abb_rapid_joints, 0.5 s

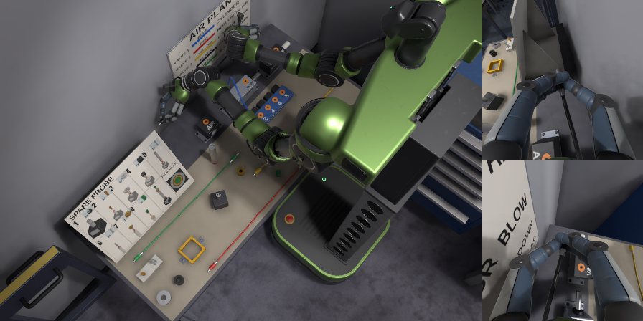R joints -22 27 63 131 67 -6, 663 -189 198, 2 -82 -57, -95 -20 25, 0, tips 0 -10 145, 12 -2 143, -12 13 147. L joints -9 21 74 137 60 -19, 661 308 202, 3 82 -57, 95 -20 -24, 0, tips 0 9 145, 12 1 142, -12 -14 147. Torso joints 737. Base. Camera -107 697 1862, 25 -25 -94, -75 -66 -2
T_ROB_R: MoveAbsJ [-21.5,27.0,63.2,130.8,66.6,-6.3], vmax, fine, tool0;
T_ROB_R: g_MoveTo 0.0;
T_ROB_R: Set_thumb [0.0,-10.2,144.6];
T_ROB_R: Set_index [11.5,-1.9,142.5];
T_ROB_R: Set_middle [-11.5,13.0,146.8];
T_ROB_L: MoveAbsJ [-9.2,20.5,73.7,137.0,60.0,-18.9], vmax, fine, tool0;
T_ROB_L: g_MoveTo 0.0;
T_ROB_L: Set_thumb [0.0,8.9,144.6];
T_ROB_L: Set_index [11.5,1.3,142.4];
T_ROB_L: Set_middle [-11.5,-14.1,146.8];
Set_torso [736.8];
Set_base [0.0,0.0,0.0];

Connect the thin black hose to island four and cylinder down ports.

T_ROB_R: MoveAbsJ [-19.1,22.6,72.4,134.2,65.1,3.9], vmax, fine, tool0;
T_ROB_R: Set_thumb [0.0,1.5,139.7];
T_ROB_R: Set_index [11.5,-4.3,141.1];
T_ROB_R: Set_middle [-11.5,-7.0,137.8];
T_ROB_L: MoveAbsJ [-8.1,18.6,80.6,141.2,60.9,-7.0], vmax, fine, tool0;
T_ROB_L: Set_thumb [0.0,-3.7,139.0];
T_ROB_L: Set_index [11.5,4.3,140.9];
T_ROB_L: Set_middle [-11.5,6.0,137.9];
Set_base [0.1,0.0,0.0];
